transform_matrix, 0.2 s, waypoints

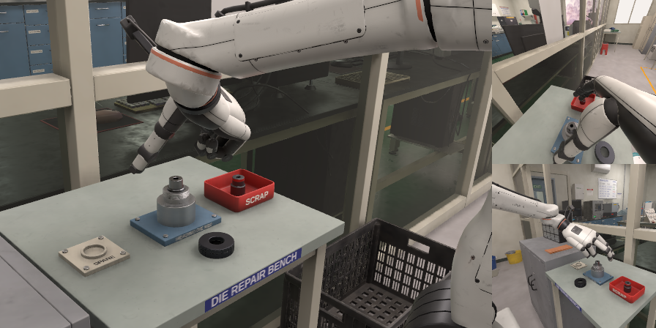R 565 -98 143, 57 -5 -82, -6 -100 2, 136, tips 21 -16 175, 33 148 177, 9 149 178, -14 57 94, -30 55 85. Camera -9 507 453, 54 -76 -37, -80 -59 4
matrix: 0.819 -0.055 0.572 0.565 -0.035 -0.998 -0.047 -0.098 0.573 0.018 -0.819 0.143; gripper: 0.136; thumb: 0.021 -0.016 0.175; index: 0.033 0.148 0.177; middle: 0.009 0.149 0.178; ring: -0.014 0.057 0.094; little: -0.030 0.055 0.085

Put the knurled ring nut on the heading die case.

matrix: 0.851 -0.010 0.525 0.554 0.006 -1.000 -0.029 -0.096 0.525 0.028 -0.851 0.143; gripper: 0.128; thumb: 0.021 -0.004 0.176; index: 0.033 0.137 0.178; middle: 0.009 0.142 0.177; ring: -0.014 0.058 0.094; little: -0.030 0.055 0.084
